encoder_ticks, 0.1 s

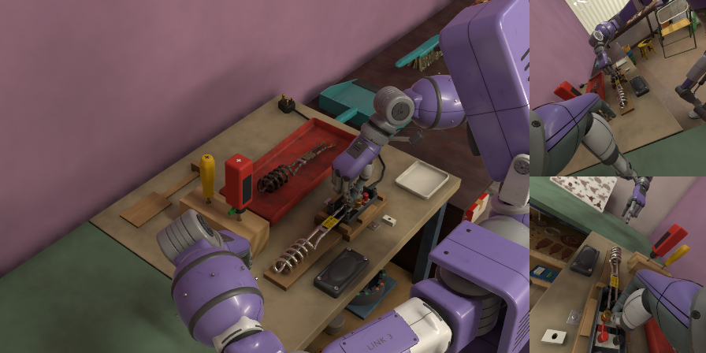R joints 105 51 -77 111 95 -60 -21, 471 -85 904, -2 0 -100, 24 97 0, 0, tips 14 39 124, 17 51 124, 7 43 72, -10 40 64. L joints 115 82 -76 102 122 -78 -58, 435 324 984, 1 0 -100, -23 97 0, 66, tips 15 8 124, 16 -102 125, 6 -43 74, -10 -40 66. Torso joints 372. Base. Camera -154 909 1926, 51 -57 -64, -74 -68 2
3241,2631,1176,3307,3125,1367,1807,0,14,39,124,17,51,124,7,43,72,-10,40,64,3361,2985,1181,3209,3438,1162,1384,66,15,8,124,16,-102,125,6,-43,74,-10,-40,66,372,0,0,2048

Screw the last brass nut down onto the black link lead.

3250,2608,1171,3263,3191,1336,1685,0,17,61,115,20,34,116,7,44,70,-10,41,62,3361,2984,1181,3209,3437,1161,1385,66,15,8,124,16,-102,125,6,-44,74,-10,-40,66,372,0,0,2048
